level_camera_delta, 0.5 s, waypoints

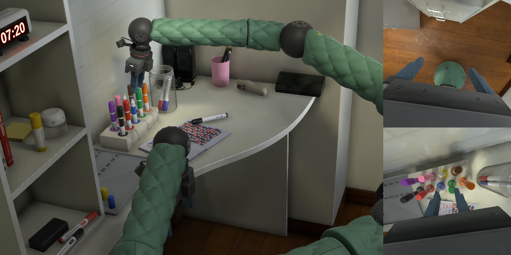R -245 847 1830, -19 98 8, 39 0 92, 34. L -93 903 1169, 0 100 0, 45 0 90, 110. Base. Camera 1768, -3 49 87, 100 7 0

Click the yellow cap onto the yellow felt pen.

R475503308500500500500 L500500499
